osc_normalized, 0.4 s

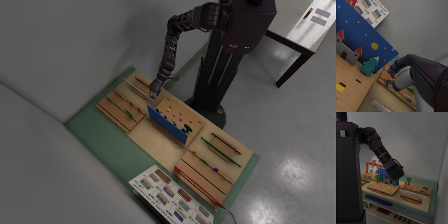R 272 -399 1026, 17 -12 -98, 84 -50 20, 17, tips 13 25 104, 20 54 105, 5 54 105, -8 34 55, -18 33 50. Base. Camera 799 -251 1953, -42 -6 -90, -14 99 0

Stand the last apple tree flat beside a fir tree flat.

[0.000, 0.000, 0.000, 0.000, 0.000, 0.000, 0.59, 0.000, 0.000, 0.000, 0.000, 0.000, 0.000, 0.000, 0.000, 0.000, 0.000, 0.000, 0.000, 0.000, 0.000, 0.000, -0.253, -0.401, -0.001]
